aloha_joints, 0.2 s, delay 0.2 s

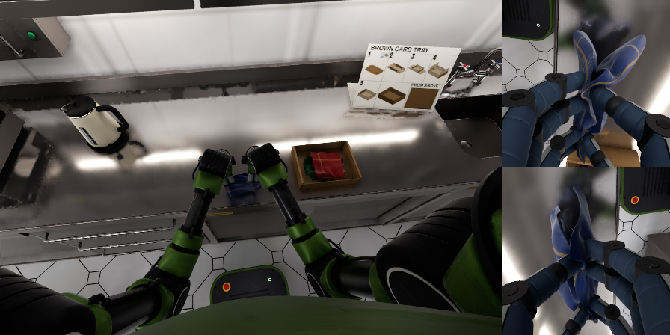R joints -21 -2 110 -8 -71 -154, 481 -64 141, -4 14 -99, -100 4 5, 0, tips 0 -11 145, 12 5 146, -12 6 147. L joints -27 2 106 -11 -72 -149, 483 12 142, -5 -14 -99, 100 1 -5, 0, tips 0 11 144, 12 -7 146, -12 -4 147. Torso joints 829. Base. Camera 98 -10 917, 48 -7 -88, -15 -99 0
[-0.480, 0.028, 1.856, -0.200, -1.256, -2.593, 0.00, 0.000, 0.011, 0.144, 0.012, -0.007, 0.146, -0.012, -0.004, 0.147, -0.362, -0.034, 1.923, -0.148, -1.244, -2.684, 0.00, 0.000, -0.011, 0.145, 0.012, 0.005, 0.146, -0.012, 0.006, 0.147, 0.829, 0.000, 0.000, 0.000]

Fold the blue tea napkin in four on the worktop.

[-0.490, 0.001, 1.883, -0.204, -1.266, -2.584, 0.00, 0.000, 0.002, 0.140, 0.012, 0.001, 0.143, -0.012, 0.005, 0.142, -0.369, -0.062, 1.949, -0.148, -1.251, -2.676, 0.00, 0.000, 0.000, 0.141, 0.012, -0.003, 0.142, -0.012, -0.005, 0.142, 0.829, 0.000, 0.000, 0.000]
